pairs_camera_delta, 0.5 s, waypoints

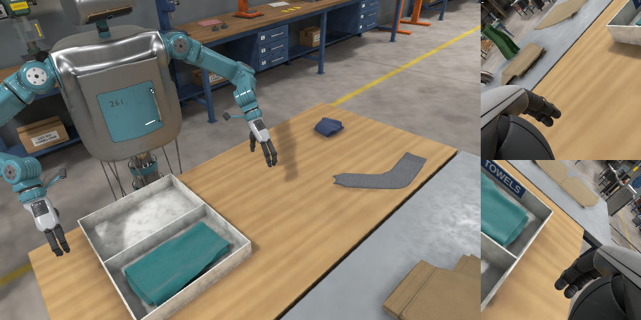R -501 228 907, 8 82 57, 53 45 -72, 59, tips 15 10 125, 21 84 126, 4 84 125. L 77 -14 1173, 9 82 57, -53 -45 72, 96, tips 15 12 123, 21 -106 124, 4 -106 126. Base. Camera 1594, -8 -82 -57

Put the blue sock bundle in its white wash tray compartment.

R: position x=+0 y=+0 z=+0 grip=+1 thumb thumb_x=+0 thumb_y=+0 thumb_z=+0 index index_x=+0 index_y=+0 index_z=+0 middle middle_x=+0 middle_y=+0 middle_z=+0 | L: position x=+0 y=+0 z=+0 thumb thumb_x=+0 thumb_y=-1 thumb_z=+0 index index_x=+0 index_y=+0 index_z=+0 middle middle_x=+0 middle_y=+0 middle_z=+0 | base forward=-3 left=+125 turn_left=-6.3
